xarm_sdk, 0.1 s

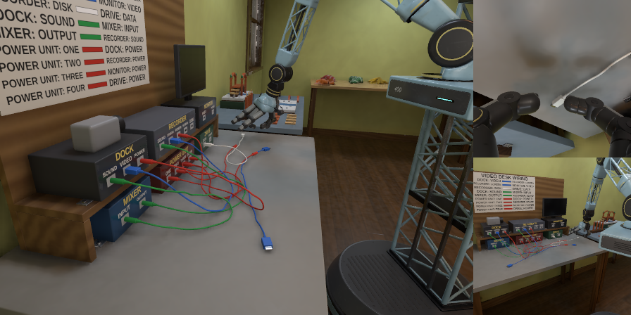R 575 -453 60, 28 -25 -93, 88 46 14, 30, tips 0 -28 158, 30 124 157, 0 25 160, -30 125 157. Camera 847 884 421, -12 -93 -35, -99 12 2
arm.set_servo_cartesian([574.6, -452.7, 60.3, 171.6, 20.1, 115.0])
arm.set_gripper_position(166)
arm.move_thumb(0.0, -27.6, 158.1)
arm.move_index(30.3, 124.4, 156.6)
arm.move_middle(0.0, 25.4, 160.3)
arm.move_ring(-30.3, 124.9, 156.9)

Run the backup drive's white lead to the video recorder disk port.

arm.set_servo_cartesian([618.2, -484.4, 60.0, 172.2, 23.6, 110.8])
arm.set_gripper_position(165)
arm.move_thumb(0.0, -27.5, 158.1)
arm.move_middle(0.0, 25.8, 160.2)
arm.move_ring(-30.3, 124.1, 156.9)
